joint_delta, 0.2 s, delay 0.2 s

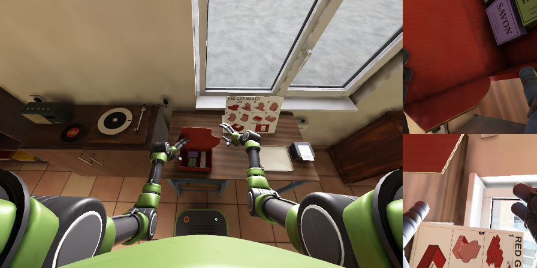R joints 7 9 74 26 -66 -52, 642 -149 193, 71 61 -35, 31 17 94, 95, tips 0 -56 145, 12 55 147, -12 55 147. L joints -2 -2 86 7 -76 -40, 541 127 140, 59 -50 -63, -48 41 -78, 125, tips 0 68 148, 12 -74 147, -12 -74 147. Torso joints 801. Base. Head 0 58. Camera 98 -1 1032, 53 0 -85, 0 -100 0

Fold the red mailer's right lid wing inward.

R497532456503517433501t500500500i500501500m500501500 L425615377388357591501t500513495i500500500m500500500 T499 B500500500
